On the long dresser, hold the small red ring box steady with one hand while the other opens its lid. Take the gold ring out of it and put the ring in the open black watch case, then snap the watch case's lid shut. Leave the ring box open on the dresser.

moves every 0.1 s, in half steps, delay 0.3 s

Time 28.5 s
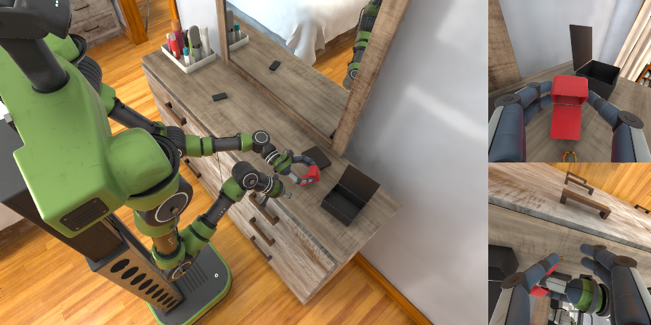C557 R523753380522591536411504544032t500475645i512524647m488524647e436736313 L557755401595524479479499402045t500530645i512468647m488468647e424724417

L494488503527510504500
L492480506547518507500
L487476510558522509500
L483476514567528509500
L478478517569530509500
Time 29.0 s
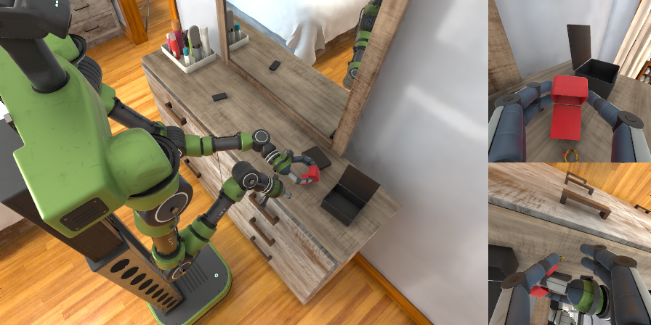C557 R523753380522591536411504544032t500475645i512524647m488524647e436736313 L557754402594527478475508403045t500530645i512468647m488468647e425724417

L473482521571534508500
L469482523569536506500
L466486526568538505500
R500498503 L462488527567540506500
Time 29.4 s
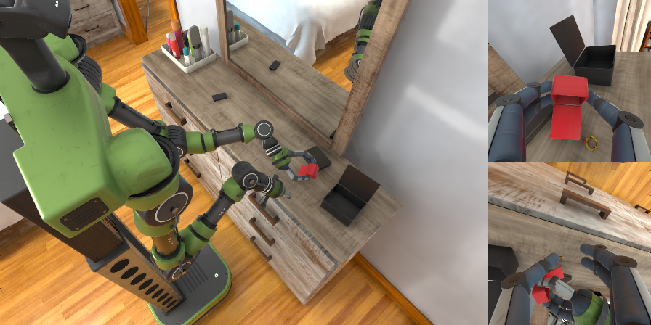C557 R523753380522591536411504545032t500475645i512524647m488524647e436736313 L554751404589540476460541418045t500530645i512468647m488468647e427723417

R517498520493490501500 L458492532565542505500
R536500541487478502500 L455494532564544504500
R560504564477460503500 L452498534564546501500
R571510579470448505500 L451502536562548499500
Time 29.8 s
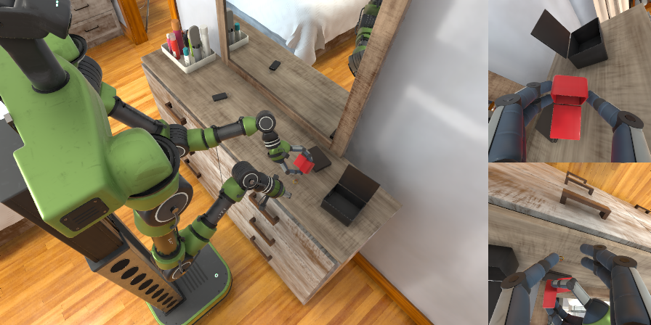C557 R523753380522591536410504544032t500475645i512524647m488524647e437736314 L549749408582551475444566450045t500530645i512468647m488468647e428722417

R574516581465438505500 L448504536561550498500
R569520576463434506500 L448506536559552499500
R556526563463434506500 L447508534559552497500
R544530549465436505500 L445510536558554495500
